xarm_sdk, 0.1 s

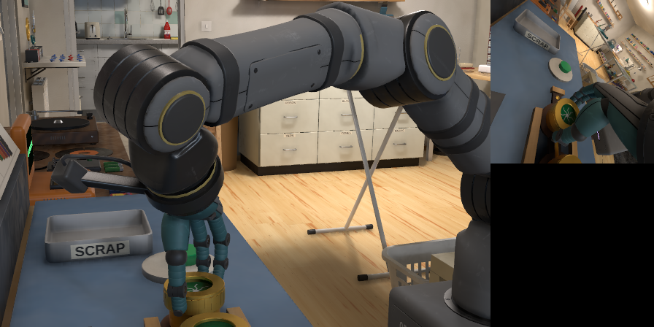R 489 78 64, 0 0 -100, -53 -85 0, 61, tips 13 3 104, 18 76 105, 3 76 106. Camera 585 605 306, -26 -94 -23, -96 26 1
arm.set_servo_cartesian([488.6, 78.1, 64.4, -179.9, 0.1, -32.2])
arm.set_gripper_position(643)
arm.move_thumb(12.7, 2.7, 104.5)
arm.move_index(18.1, 76.1, 105.3)
arm.move_middle(2.9, 76.3, 105.6)

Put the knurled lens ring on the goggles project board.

arm.set_servo_cartesian([488.6, 78.3, 64.3, -179.9, 0.1, -32.1])
arm.set_gripper_position(556)
arm.move_thumb(12.7, 7.7, 104.5)
arm.move_index(18.1, 71.1, 105.3)
arm.move_middle(3.9, 71.3, 105.6)
